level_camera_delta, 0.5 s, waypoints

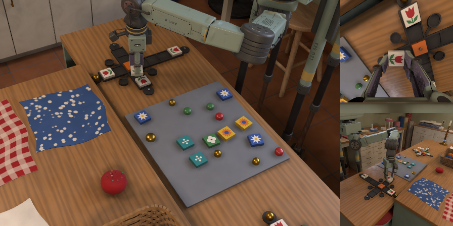R -60 983 1140, 0 100 -1, -11 1 99, 39. Camera 1054, 4 73 69, 100 -5 0

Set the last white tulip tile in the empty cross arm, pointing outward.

R446507613500463500462
